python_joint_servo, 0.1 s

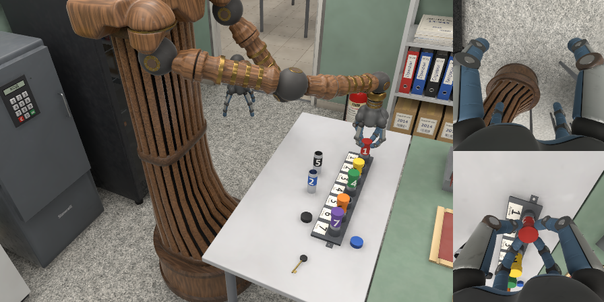R joints -17 77 -97 42 87 -74 89, 717 262 921, 0 2 -100, 88 -47 -1, 40, tips 0 -30 178, 30 0 178, -1 30 178, -30 0 178. L joints 15 36 129 119 -27 -94 96, -49 550 750, 0 0 -100, 38 93 0, 195, tips 0 110 179, 110 0 179, 0 -110 179, -110 0 179. Torso joints 443. Base. Camera 880 -1167 1937, -41 68 -61, 88 47 -6
right.servo_j([-0.302, 1.340, -1.700, 0.734, 1.517, -1.298, 1.549])
right.gripper.move(0.040)
right.move_thumb(0.000, -0.030, 0.178)
right.move_index(0.030, 0.000, 0.178)
right.move_middle(-0.001, 0.030, 0.178)
right.move_ring(-0.030, 0.000, 0.178)
left.servo_j([0.263, 0.623, 2.245, 2.069, -0.472, -1.640, 1.678])
left.gripper.move(0.195)
left.move_thumb(0.000, 0.110, 0.179)
left.move_index(0.110, 0.000, 0.179)
left.move_middle(0.000, -0.110, 0.179)
left.move_ring(-0.110, 0.000, 0.179)
torso.move(0.443)
base.move(0.000, 0.000, 0.000)

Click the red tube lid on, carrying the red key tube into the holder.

right.servo_j([-0.304, 1.338, -1.701, 0.731, 1.517, -1.297, 1.546])
right.gripper.move(0.042)
right.move_thumb(0.000, -0.032, 0.177)
right.move_index(0.031, 0.000, 0.177)
right.move_middle(-0.001, 0.031, 0.177)
right.move_ring(-0.031, 0.000, 0.177)
